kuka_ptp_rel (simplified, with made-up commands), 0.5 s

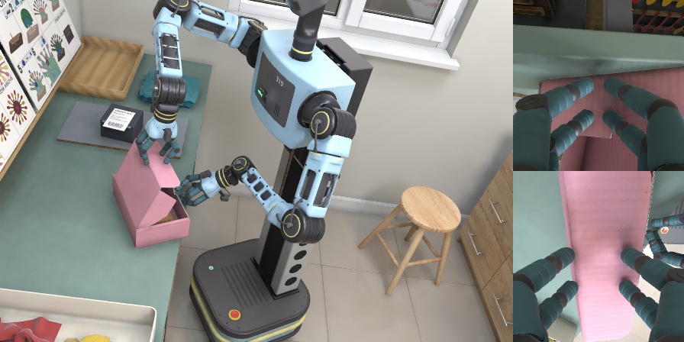R joints 111 17 -113 100 99 -69 -100, 456 -15 1022, 15 0 -99, -99 0 -15, 42, tips 19 -30 132, 19 29 131, -19 29 131, -19 -29 131. L joints 22 30 -90 115 -31 -68 -11, 357 -17 839, 76 -31 -57, 38 93 0, 9, tips 19 13 131, 19 -12 131, -19 -12 131, -19 12 131. Torso joints 760. Base. Camera 842 1037 1960, -44 -63 -64, -88 44 18

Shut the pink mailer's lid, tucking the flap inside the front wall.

R: PTP_REL {A1 -1.64, A2 -0.78, A3 -3.92, A4 5.15, A5 -9.15, A6 4.51, A7 8.64}
R: GRIP(50.5)
R: SET_thumb({thumb_x -0.1, thumb_y -3.3, thumb_z -0.9})
R: SET_index({index_x 0.0, index_y 2.6, index_z 0.0})
R: SET_middle({middle_x 0.0, middle_y 3.4, middle_z -0.1})
R: SET_ring({ring_x 0.0, ring_y -3.7, ring_z -1.0})
L: GRIP(8.9)
